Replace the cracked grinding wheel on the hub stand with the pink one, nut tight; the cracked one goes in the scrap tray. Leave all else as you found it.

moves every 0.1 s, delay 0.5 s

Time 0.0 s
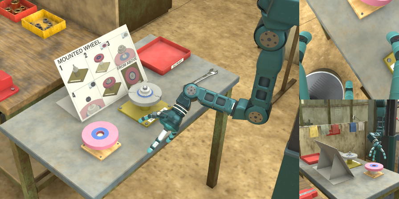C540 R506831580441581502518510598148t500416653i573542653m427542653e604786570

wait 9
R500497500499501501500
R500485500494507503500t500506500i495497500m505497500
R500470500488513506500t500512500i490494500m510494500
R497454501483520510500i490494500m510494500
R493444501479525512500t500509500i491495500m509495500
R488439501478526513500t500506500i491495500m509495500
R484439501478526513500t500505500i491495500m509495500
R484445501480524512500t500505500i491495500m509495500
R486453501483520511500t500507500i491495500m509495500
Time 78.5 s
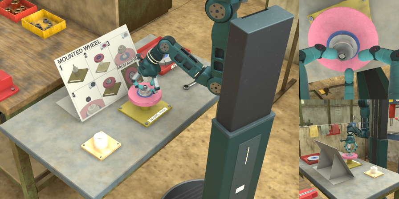C540 R500819645500600500600500501039t500471637i523513636m477514637e571786615

R505501479
R519501488
R529502493m499500500
R526500503i494497498
R516499514
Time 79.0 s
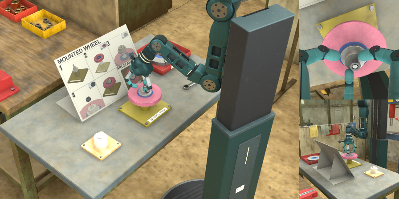C540 R492818641500600500600500501038t500473636i523514637m476514637e566786618

R501501522i499500499
R491502529
R484502523i501500500
R480500509t500503499
R481499491t500501500
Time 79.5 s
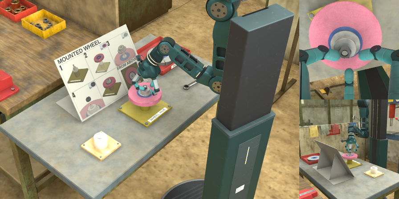C540 R502818640499600499600501501040t500470637i523513636m476514637e574786613

R482498480t500499500m504498499
R491500476t500499500m506496498
R505501478m503498499
R519501487m501500500
R529502493i495497499
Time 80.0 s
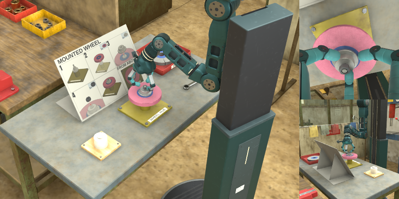C540 R495819646500600499600500501041t500474636i523514636m472516638e566786618

R525500504i493496498
R515499514i497498499
R501501522i499500500
R491502528t500503499
R484502522t500506498
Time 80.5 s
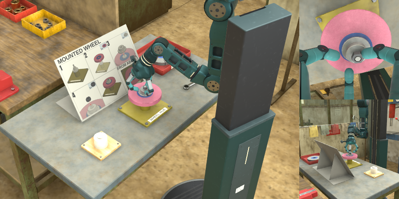C540 R498819639500600500600500501039t500473636i526515637m477513636e573786615

R480500509
R481499491t500501500
R482498480
R491500476t500499500m505497498
R504501479
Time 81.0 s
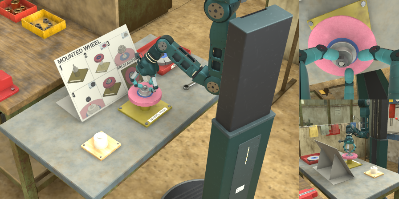C540 R498819647500600500600500501038t500472637i523513637m477513637e569786616

R519501487
R529501493
R526500503i494496497
R516499513i497498499
R500501519i500500499
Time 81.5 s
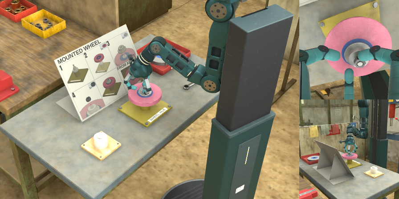C540 R492819640500600501600500501041t500473636i527516638m476514637e568786617

R490502523i501500500
R492502519t500505498
Rt500503499
Rt500501500
hold
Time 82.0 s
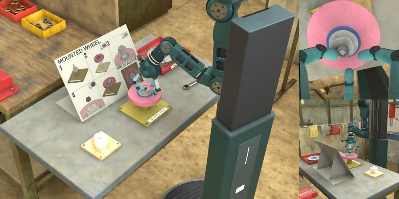C540 R501818641499600500600501501040t500468638i523513636m477513636e573786614

R499499497t500499500
hold
R494500503
R486500506
R482500500
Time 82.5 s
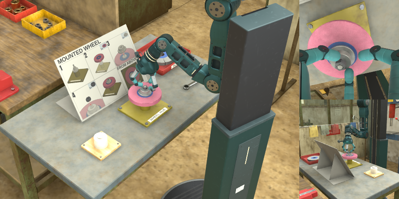C540 R500819646500600500600500500037t500473636i524514636m477513636e570786616

R482500488
R488500480
R500500478
R513500483
R524500489
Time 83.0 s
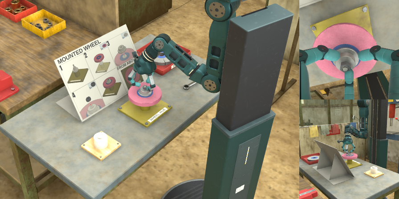C540 R495819646501600500600499501041t500472636i524514636m473516638e566786618

R527501498i494497498
R521500510i495497498
R509500519i498499500
R496501526
R487502526t500505498i501500500
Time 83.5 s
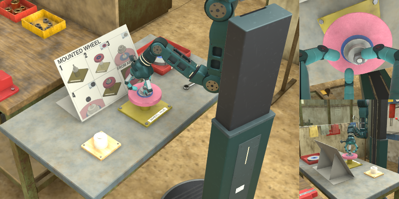C540 R497819639500600500600500501041t500472636i527516637m477513636e572786616

R481501515t500505498i501500500
R480499499t500502500
R480498485
R486499478t500499500
R498501477t500499500m504498498
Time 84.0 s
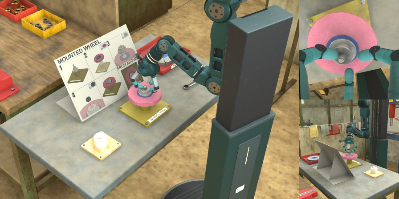C540 R499819646500600500600500501038t500472636i523513636m477513636e570786615

R512501483m501500499
R525501489m499500500
R528501498i494497498
R522499510i494497498
R509500518i498499499
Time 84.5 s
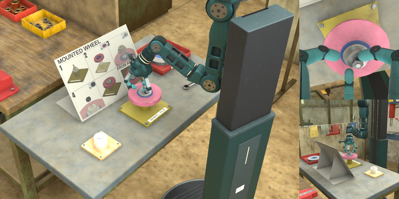C540 R492819640500600501600500501039t500473636i525515637m477514636e567786617

R496501525i500500501
R487502527t500505498i501500500
R481501516t500505498
R480500499t500502500
R480498484t500500501m502499500
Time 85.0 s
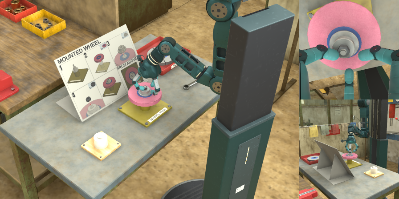C540 R502818640499600500600501501041t500468638i523513636m476514636e574786614

R486499477t500499501m506497499
R498501477m505497498
R512501484m502499500
R524501492i498499500
R524502499i494497499
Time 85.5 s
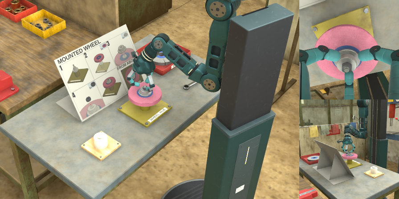C540 R494819645500600500600500501040t500473636i523514636m473516637e566786618

R507500508i495497499m499500500
R495500511i498499500
R493501509
Ri501500500
hold
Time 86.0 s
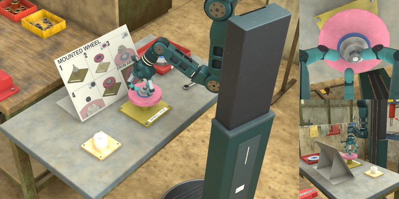C540 R498819640500600500600500501039t500473637i525514637m477513637e572786615

R502499499
R501500498500489500500t500501499i499499499m501499499
R500501499500470500500t500503498i496498498m504498498
R499501500500456500500t500502500i498499500m502499500
R499500501500452500500t500502499i498499499m502499499
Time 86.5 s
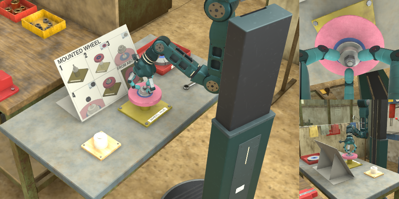C540 R497819643500600500600500501038t500473637i523513637m476514637e570786616

R499499501500462500500t500503499i496498498m505497498
R500499501499480500500t500499500i500500501m501500500
Rt500501500i497498499m503498499
Rt500499502i502501502m498501502
Rt500500501
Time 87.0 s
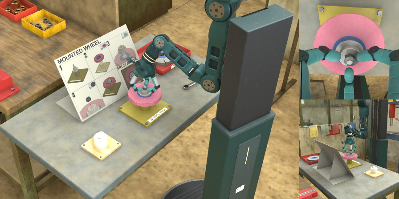C540 R497819642500600501585499552033t500475636i521512636m479512636e564786619

Rt500504501i497498502m503498502
Rt500506500i496498501
hold
Rt500504500i495497500m505497500
Rt500504500i495497499m505497499
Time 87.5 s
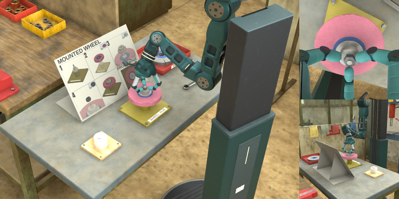C540 R497819642500600500575500567030t500475636i520512636m480511636e562786621

Ri495497499m505497499
Rt500504500i500500499m501500499
Rt500503498i494496496m506497496
Rt500510492i484491487m516491487
Rt500516486i476486478m523487478
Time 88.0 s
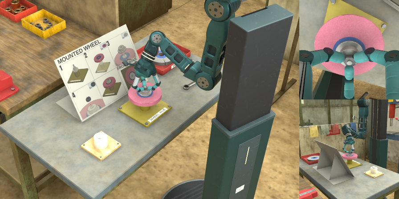C540 R497819643500600500575500566017t500483637i515509637m486508637e562786621

R500500499500507500500t500512490i480489483m519489484
R500500499500518500500
R500500499500526500500t500513490i479488482m520489483
R500500499500528500500t500515489i477487480m522488480
R500500500500527501500t500516487i475486477m524486477
R500500500501526501500t500517486i474485475m525486475
R501500500501524500500
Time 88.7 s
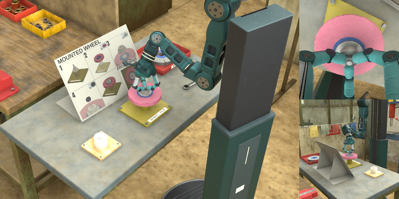C540 R497819643500600500579500561014t500485636i514508636m487507636e563786620

R501500499500522500500
R501500499500520500500
R501500499500519500500
R500500500500515500500
hold
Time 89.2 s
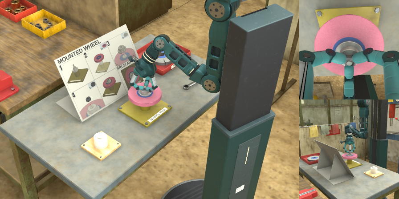C540 R497819643500600500598500519014t500485636i514508637m487507636e569786616

hold
hold
R501499500t500510493i485491489m514492489
Rt500500501i499500500m501500500
R501498500t500499500i501500500m499500500
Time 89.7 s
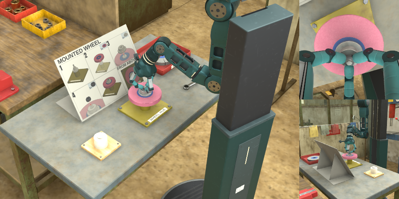C540 R497819643500600500600500490014t500485636i514508637m487507636e571786616

R501496500t500498500i501501500m499501500
R500492500t500498499i502501500m498501500
R500486500t500498499i502501500m497501500
R498477498t500492500i507504500m492504500
R494469495500499502500t500487500i511506499m488507499
R484467486503492511500t500485504i514508504m485509505
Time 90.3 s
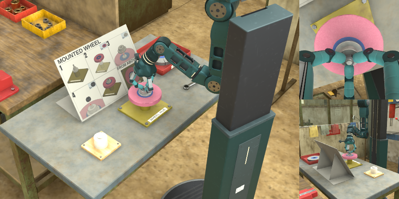C540 R497819642500600500599500489017t500483637i515509638m486508637e571786616

R474470475507484520500t500485511i515509512m484509513
R468475467508480525500t500484515i512507513m488507513
R465479464508479527500t500489511i510506510m490506510
R463482464508478528500
R462483464508478528500
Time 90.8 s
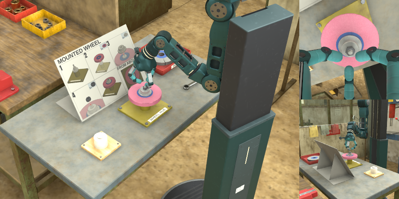C540 R495807641497600501599503490036t500473637i523513637m478513637e567786617

R461483465508478528500
R463484467508479527500t500499500
R469487473507483523500
R476489479505487518500
R486494488502492511500
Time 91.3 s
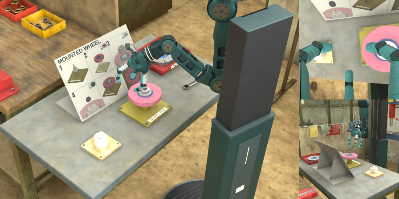C540 R477795623451587505584545529074t500455653i540523652m460523652e577785616

hold
R499500500
R500500501500500500500
hold
hold
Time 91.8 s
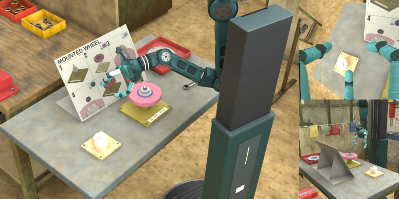C540 R460787608422562494548567557076t500454652i540523652m460523652e576785617

hold
hold
hold
hold
hold
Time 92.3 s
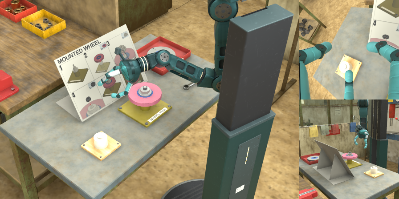C540 R459787608421560493546568557076t500454652i540523652m460523652e576785617

hold
hold
hold
hold
hold
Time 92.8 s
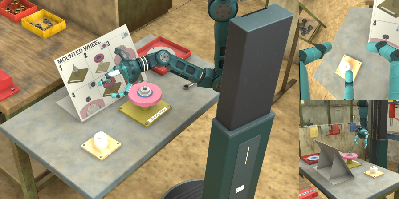C540 R459787608421560493546568557076t500454652i540523652m460523652e576785617

done
